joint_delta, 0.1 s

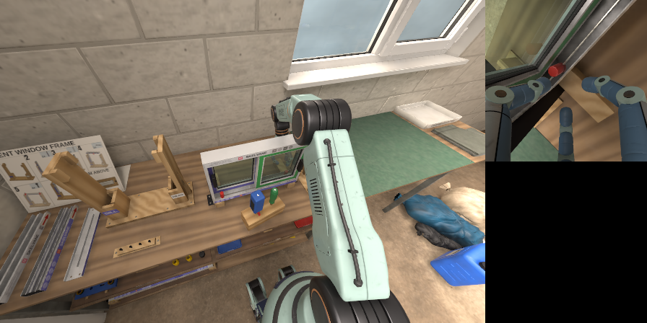R joints 15 47 69 -7 74 -21, 500 -183 889, -35 -7 -94, 93 14 -35, 44, tips 0 -29 147, 26 15 147, -26 15 147. Torso joints 263. Base. Camera 48 186 1509, 63 -21 -75, -31 -95 0

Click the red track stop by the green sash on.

R500505519499477503499t500500500i500500500m500500500 B500500500
